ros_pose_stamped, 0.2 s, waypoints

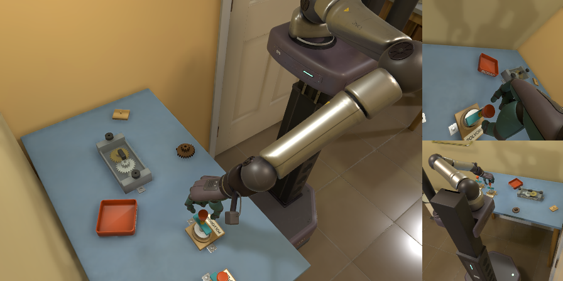R 555 170 128, 0 1 -100, 58 -81 -1, 25, tips 15 19 124, 15 74 125, 7 44 73, -10 41 64, -22 40 57. Base. Camera 834 506 899, -43 -51 -74, -80 59 6
pose: {position: {x: 0.5552, y: 0.1696, z: 0.1280}, orientation: {x: -0.953, y: -0.304, z: -0.002, w: 0.005}}
gripper: {position: 0.0250}
thumb: {thumb_x: 0.0148, thumb_y: 0.0189, thumb_z: 0.1240}
index: {index_x: 0.0151, index_y: 0.0744, index_z: 0.1253}
middle: {middle_x: 0.0065, middle_y: 0.0435, middle_z: 0.0731}
ring: {ring_x: -0.0100, ring_y: 0.0413, ring_z: 0.0636}
little: {little_x: -0.0221, little_y: 0.0402, little_z: 0.0574}
base: {forward: 0.0000, left: 0.0000, turn_left: 0.000}

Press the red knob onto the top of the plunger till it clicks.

pose: {position: {x: 0.5544, y: 0.1694, z: 0.1471}, orientation: {x: -0.953, y: -0.304, z: -0.002, w: 0.005}}
gripper: {position: 0.0247}
thumb: {thumb_x: 0.0148, thumb_y: 0.0191, thumb_z: 0.1241}
index: {index_x: 0.0146, index_y: 0.0743, index_z: 0.1253}
middle: {middle_x: 0.0065, middle_y: 0.0440, middle_z: 0.0734}
ring: {ring_x: -0.0101, ring_y: 0.0415, ring_z: 0.0639}
little: {little_x: -0.0219, little_y: 0.0404, little_z: 0.0575}
base: {forward: -0.0002, left: 0.0000, turn_left: 0.000}
